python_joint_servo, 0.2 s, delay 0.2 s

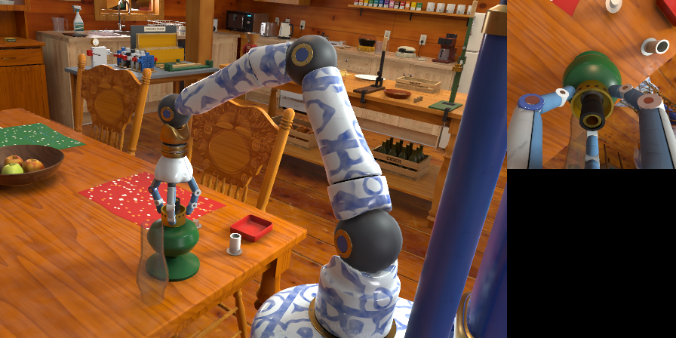R joints 38 34 38 96 -24 58 -172, 531 -92 154, 0 0 -100, -100 1 0, 56, tips 0 -36 146, 32 18 147, -29 19 147. Torso joints 499. Base. Camera -32 684 654, 39 -84 -37, -89 -45 8
arm.servo_j([0.671, 0.588, 0.655, 1.683, -0.410, 1.011, -3.007])
arm.gripper.move(0.056)
arm.move_thumb(0.000, -0.036, 0.146)
arm.move_index(0.032, 0.018, 0.147)
arm.move_middle(-0.029, 0.019, 0.147)
torso.move(0.499)
base.move(0.000, 0.000, 0.000)

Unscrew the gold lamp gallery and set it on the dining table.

arm.servo_j([0.668, 0.583, 0.651, 1.680, -0.403, 1.013, -2.992])
arm.gripper.move(0.066)
arm.move_thumb(0.000, -0.042, 0.146)
arm.move_index(0.038, 0.021, 0.147)
arm.move_middle(-0.035, 0.022, 0.147)
